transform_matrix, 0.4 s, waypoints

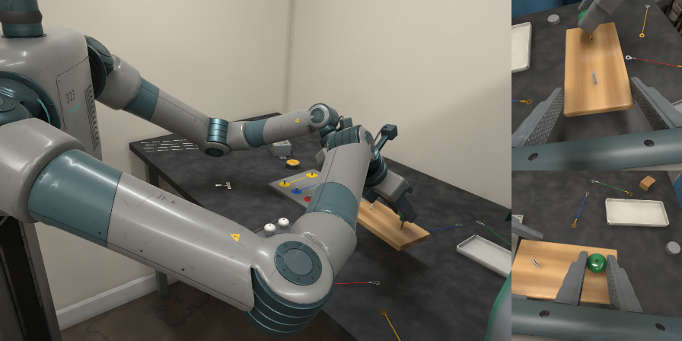R 793 -20 149, 65 26 -71, 38 -93 0, 28. L 748 85 105, 32 -69 -65, -91 -42 0, 99. Base. Camera 376 -761 617, 10 90 -43, 99 -10 3
right matrix: 0.660 0.379 0.649 0.793 0.273 -0.925 0.263 -0.020 0.700 0.004 -0.714 0.149; gripper: 0.028
left matrix: 0.269 -0.909 0.318 0.748 -0.590 -0.417 -0.692 0.085 0.761 -0.001 -0.648 0.105; gripper: 0.099
base: 0.000 0.000 0.000

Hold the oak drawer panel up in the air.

right matrix: 0.660 0.379 0.648 0.793 0.273 -0.925 0.263 -0.020 0.700 0.003 -0.714 0.146; gripper: 0.000
left matrix: 0.268 -0.909 0.320 0.748 -0.584 -0.417 -0.696 0.085 0.766 -0.001 -0.643 0.105; gripper: 0.089
